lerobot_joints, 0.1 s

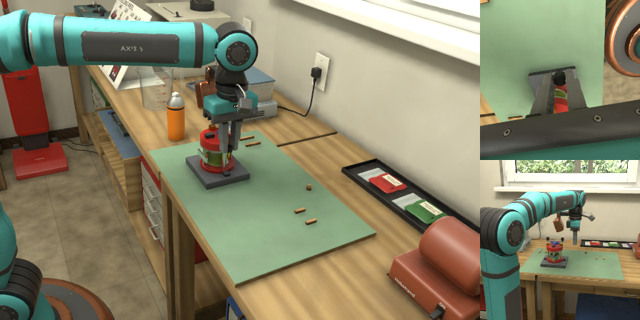R joints 35 -5 97 0 88 -110, 504 -317 158, -1 0 -100, -97 26 0, 17. Camera -95 -883 621, 64 57 -52, 69 -72 6
{"j1.pos": 35.5, "j2.pos": -5.0, "j3.pos": 96.9, "j4.pos": -0.3, "j5.pos": 88.1, "j6.pos": -110.5, "grip.pos": 15}

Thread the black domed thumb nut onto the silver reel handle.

{"j1.pos": 27.6, "j2.pos": -3.4, "j3.pos": 92.2, "j4.pos": 0.2, "j5.pos": 91.2, "j6.pos": -127.4, "grip.pos": 0}
